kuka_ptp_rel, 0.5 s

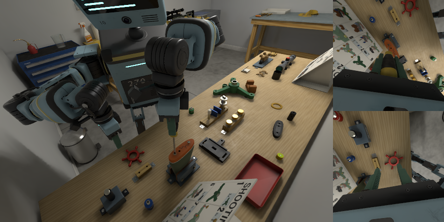R joints 109 43 -76 110 93 -103 132, 455 -190 182, -1 0 -100, -90 -43 0, 46. L joints 137 0 -105 52 -60 94 116, 571 10 297, 0 -1 -100, -92 39 0, 29. Torso joints 450. Base. Camera 867 -66 619, -75 16 -65, 28 95 -9

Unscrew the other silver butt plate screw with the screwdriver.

L: PTP_REL {A1 -0.93, A2 -0.25, A3 3.15, A4 -1.64, A5 -2.41, A6 2.34, A7 -22.27}
L: GRIP(0.3)
